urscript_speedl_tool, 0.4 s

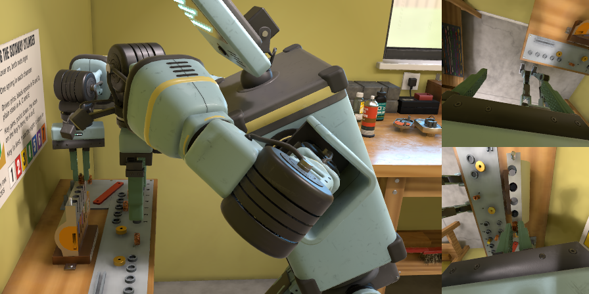R -303 449 1023, 0 100 0, -96 0 -27, 12. L -119 341 705, -1 100 0, -11 0 99, 110. Base. Camera 608, 2 34 94, 100 -4 0

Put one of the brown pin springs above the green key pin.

speedl(in_tool([0.000, 0.000, 0.000, 0.00, 0.00, 0.00]), a=5) # right
rq_move(194) # right
speedl(in_tool([0.000, 0.000, 0.000, 0.00, 0.00, 0.00]), a=5) # left
rq_move(0) # left
set_base([0.000, 0.000, 0.000])
